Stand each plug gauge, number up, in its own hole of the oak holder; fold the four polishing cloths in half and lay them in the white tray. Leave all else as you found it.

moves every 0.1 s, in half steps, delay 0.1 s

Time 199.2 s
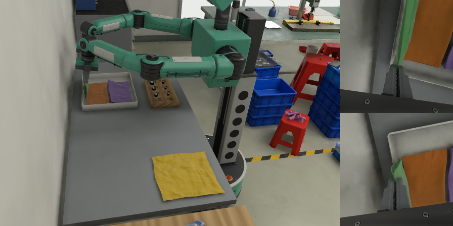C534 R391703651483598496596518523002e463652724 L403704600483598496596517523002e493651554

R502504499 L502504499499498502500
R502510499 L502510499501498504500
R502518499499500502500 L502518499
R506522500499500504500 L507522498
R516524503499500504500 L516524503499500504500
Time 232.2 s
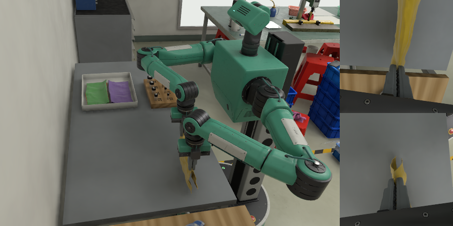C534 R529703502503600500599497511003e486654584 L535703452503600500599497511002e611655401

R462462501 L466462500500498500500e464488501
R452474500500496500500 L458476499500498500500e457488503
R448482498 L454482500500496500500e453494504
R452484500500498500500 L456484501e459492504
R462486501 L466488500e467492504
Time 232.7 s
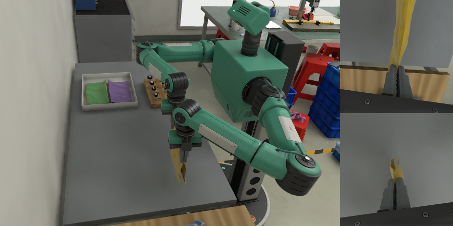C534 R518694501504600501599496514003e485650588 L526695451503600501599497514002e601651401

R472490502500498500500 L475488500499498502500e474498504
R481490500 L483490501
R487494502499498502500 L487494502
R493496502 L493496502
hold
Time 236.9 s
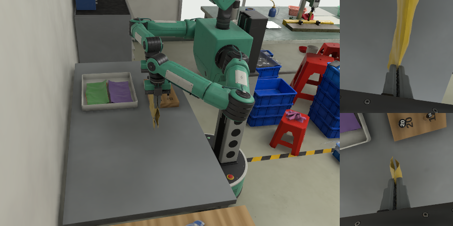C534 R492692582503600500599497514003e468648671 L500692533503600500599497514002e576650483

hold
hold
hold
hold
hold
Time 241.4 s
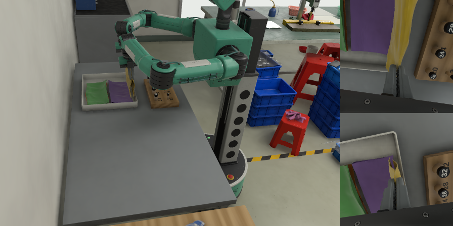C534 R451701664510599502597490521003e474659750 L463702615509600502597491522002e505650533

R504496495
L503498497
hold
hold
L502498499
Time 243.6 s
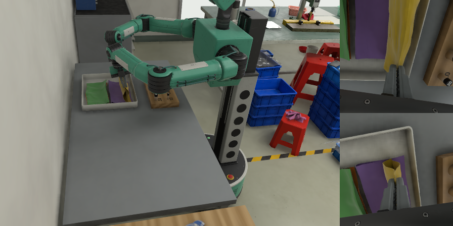C534 R442714661520598505595480522003e471664743 L454714612521598505595478522002e503658538

R479520494502500494500e489502474 L478522495502500492500
R478522495502500494500 L479522494502500494500
R478520495502500494500 L479522494502500494500
R479522494502500492500 L479522494502500494500
R479522494502500492500 L479522494502500492500
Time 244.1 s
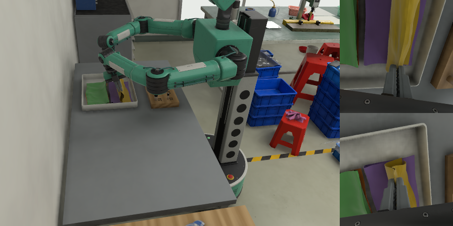C534 R436720660526596506594473521003e469666737 L447721611527596507594472521002e501662543

R481522494502500492500 L479522494502500492500
R481520494502500492500 L481522494502500494500
R481520494502500494500 L482520497500500494500
R483518495502500494500 L484518497500500494500
R487514496 L487514496502500494500
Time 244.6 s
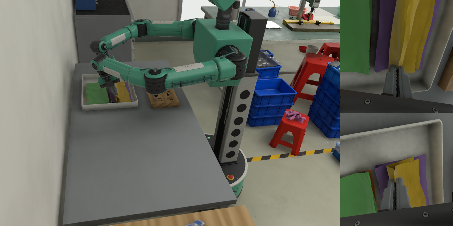C534 R430726658533594508592466521003e467668730 L442727610534594508591465521002e499665549

R491512495501500496500 L491510495
R495508496 L493506496
R497504497501500498500 L496506499501500498500
hold
hold
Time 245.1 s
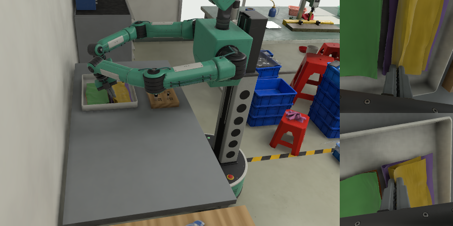C534 R427729658535593509591464521003e466670726 L439730609537593509590462521002e497667553

R502498501
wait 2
R500498500502500492500 L501498498501500496500
R500498500504500487500 L499498498503500490500
R499498498505500485500 L499500498504500487500
R499498498504500487500e494496465 L499502498504500487500
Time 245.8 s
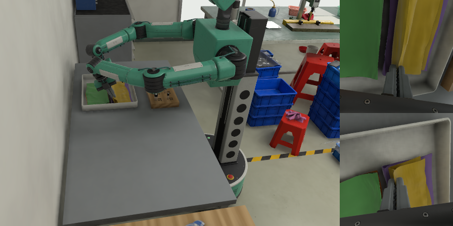C534 R427729658540591510589459520003e466670723 L439730609540591510589459520002e497668556

R499500498504500487500 L498500499504500489500
R499498498502500488517e492490464 L500498500502500488518
R500500500502500492500
L502498499
L503496497500500500500
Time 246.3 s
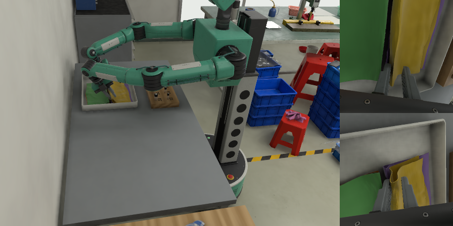C534 R426730658550586512584449519020e464669717 L438730609549586512584449519020e495670563

hold
R501492498 L501494498
R497488497e496486484 L496488499
R493480496e497478482 L492480498501500502500
R489476496499500504503e495476484 L491476495501500504500
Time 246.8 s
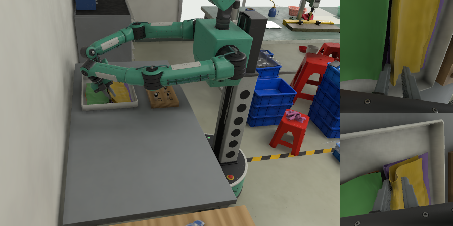C534 R425729657550586512584449519020e464667716 L437729608549586512584449520020e495669564

R487470496498500508500 L487472494498500508500
R485466495496500511506 L487468496497500510509
R490464497495500515500 L490464497497500516500
R494468498496500520507 L497466497496500520514
R499468498495500522500 L499468496495500522500
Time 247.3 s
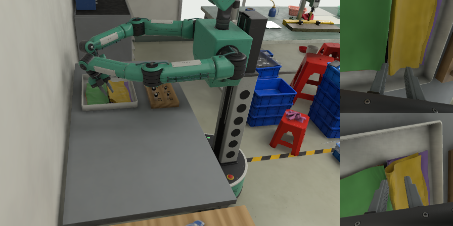C534 R421722656543590510587456520029e463661717 L433722608543590511588456520029e495664562

R499466498495500522506 L499468498495500522506
R500468500494500521500 L501468498494500521500
R502468499494500519504 L502468499494500519504
R504472499496500520500 L504472499497500518500
R504474499497500518503 L504474499497500518503
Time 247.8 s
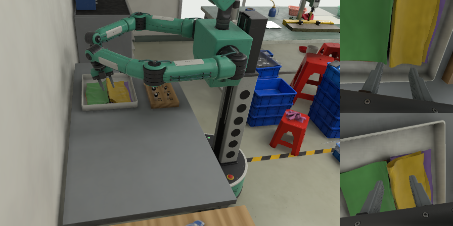C534 R421714656525597506594474521046e465655726 L432714607525597506594475522046e497657552

R504478499496500513500 L504478499497500516500
R504482499496500511500 L504482499498500512500
R502488501498500508500 L502488499498500508500
R502490501498500506500 L502490499498500506500
hold
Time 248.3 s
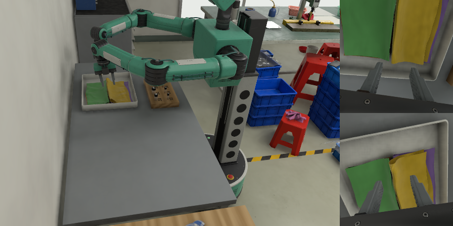C534 R421709656513599503597487522049e467652732 L433709607512599503597487522049e499653547

hold
hold
hold
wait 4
R507516496500498506489 L508518507499498504489
R512536493499498510476 L513538512498498508476
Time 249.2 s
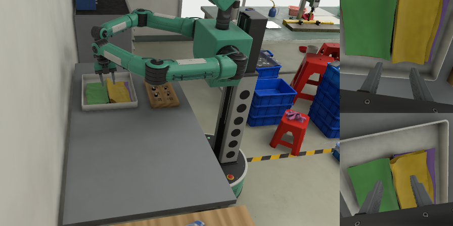C534 R421708656512599503597488522049e467652732 L433709607511599503597488522049e499653546

R514548494497498510500 L514548515497498510500
R512548493497498510486 L512546514496496511488
R512546493496496511500 L512548514496496511500
R513546491496496511500 L513546512499498510500e501516498
R508540494e501514502 L508540507500498506500
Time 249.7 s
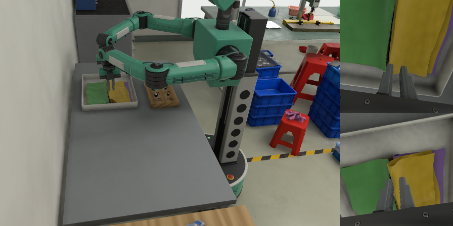C534 R424720655503600501597497524012e468657736 L436721611503600500597497525012e500657545

R503534497 L504534501
R499528498 L499530498
R498528499 L499528498
R500524500 L498524499
R501522498 L500522500
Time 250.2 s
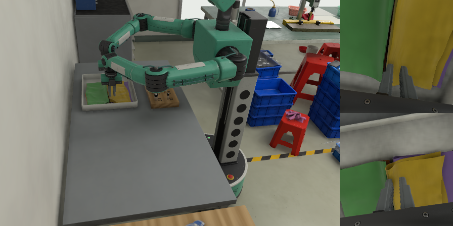C534 R424729654500600500597500525012e468661736 L436730612500600500597500526012e500661545

R501518498 L501518498
R501516498 L501516498
R501510498 L501512498
R502510499 L502510499
hold
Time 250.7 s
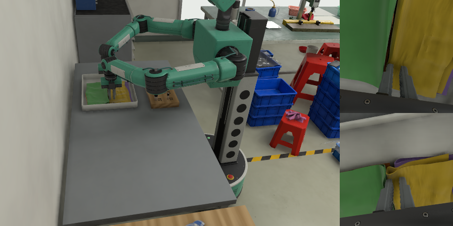C534 R424734654500600500597500525012e468663735 L435735612500600500597500525012e500664546

hold
hold
hold
hold
R500492500 L501492498
R500486500 L501486498
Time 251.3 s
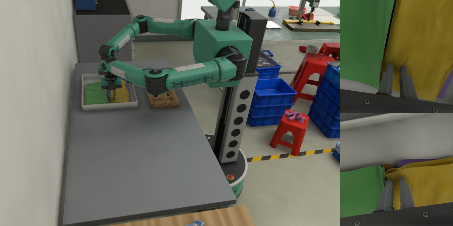C534 R424735654500600500597500525012e468663735 L435736612500600500597500525012e500665546

R502476499 L502478499
R504470499 L504472499
R502462499 L502462499
R502454499 L502452501
R502444499 L502442501
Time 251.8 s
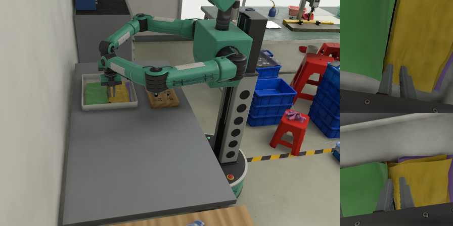C534 R423728654500600500597500525012e468661735 L435729612500600500597500526012e500662545

R504438501502500501525 L505438497500500500524
R506436508 L509436492
R510438514500500500539 L512436489500500500540
R514440517 L514440488500500500525
R514440517500500500528 L514440488500500500530
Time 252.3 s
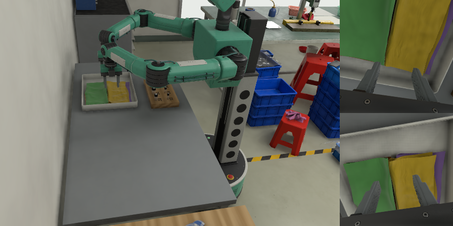C534 R425713656500600500597500525061e469654738 L436713611500600500597500526062e500654543

R512440516 L513440485
R514440517500500500528 L515438486500500500528
R513440519 L515440486
R514444517 L514442488
R508466509 L509464492
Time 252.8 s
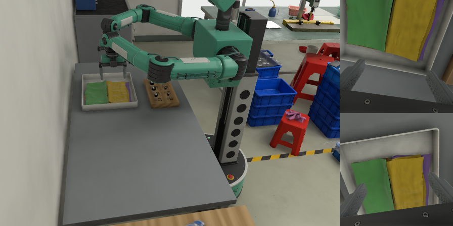C534 R427697661500600500597500526110e471648743 L440698607500600500597500526110e503646539

R504488501
hold
hold
hold
hold
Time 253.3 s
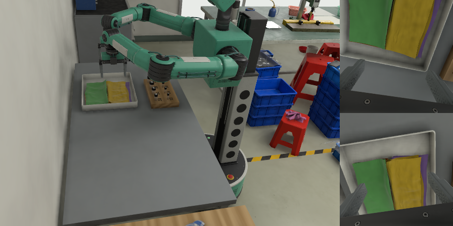C534 R428695662500600500597500526110e472646744 L440695607500600500597500526110e504644538

hold
L502498499
hold
hold
hold
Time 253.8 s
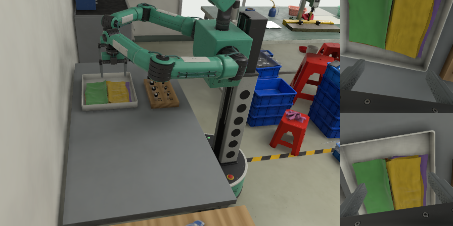C534 R428695662500600500597500526110e472646744 L440695607500600500597500526110e504643538

hold
hold
hold
hold
hold
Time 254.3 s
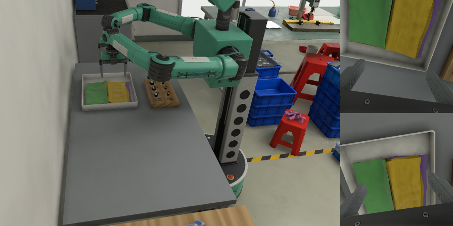C534 R428695662500600500597500526110e472646744 L440695607500600500597500526110e504643538

done
